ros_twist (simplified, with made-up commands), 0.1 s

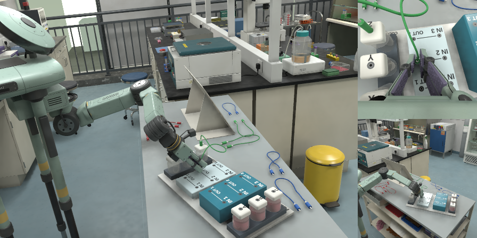R 526 -547 71, 59 -15 -79, -24 -97 1, 11. Base. Camera -135 -1398 750, 52 75 -41, 80 -59 -8

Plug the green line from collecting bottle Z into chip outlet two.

twist: {linear: {x: 0.000, y: -0.001, z: -0.003}, angular: {x: 0.00, y: 0.00, z: 0.00}}
gripper: {position: 0.006}
cmd_vel: {linear: {x: 0.000, y: 0.000}, angular: {z: 0.00}}
